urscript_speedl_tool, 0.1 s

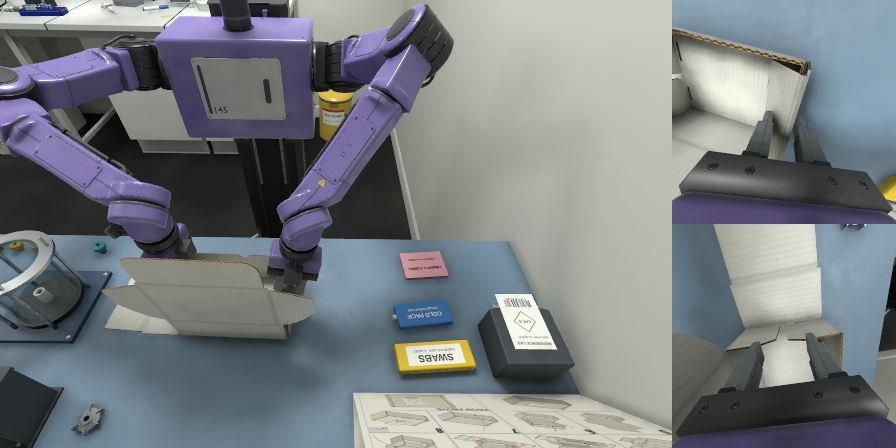R -300 566 365, 0 100 0, 3 0 100, 60. L -90 590 356, -21 97 -11, 98 21 -2, 31. Base. Camera 655, 1 73 68, 100 -2 0

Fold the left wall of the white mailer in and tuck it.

speedl(in_tool([0.000, 0.000, 0.000, 0.00, 0.00, 0.00]), a=5) # right
rq_move(91) # right
speedl(in_tool([0.003, 0.008, 0.030, -0.12, -0.41, 0.08]), a=5) # left
rq_move(170) # left
set_base([0.000, 0.000, 0.00])
